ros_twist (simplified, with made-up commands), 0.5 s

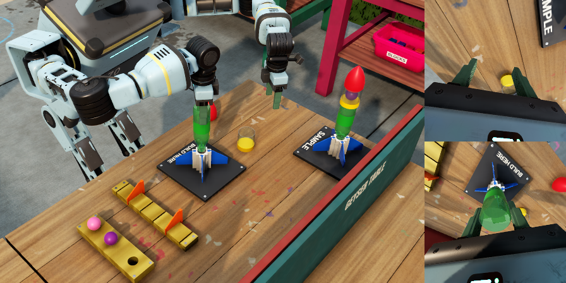R 503 -54 227, -1 0 -100, -70 71 0, 50. L 562 257 132, 1 0 -100, 75 -66 1, 70. Base. Camera 1185 -928 1105, -44 60 -66, 80 61 2

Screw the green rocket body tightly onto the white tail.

right_twist: {linear: {x: -0.002, y: 0.005, z: -0.002}, angular: {x: 0.00, y: 0.00, z: 0.01}}
right_gripper: {position: 0.048}
left_twist: {linear: {x: 0.000, y: 0.000, z: 0.000}, angular: {x: 0.00, y: 0.00, z: 0.00}}
left_gripper: {position: 0.070}
cmd_vel: {linear: {x: 0.000, y: 0.000}, angular: {z: 0.000}}
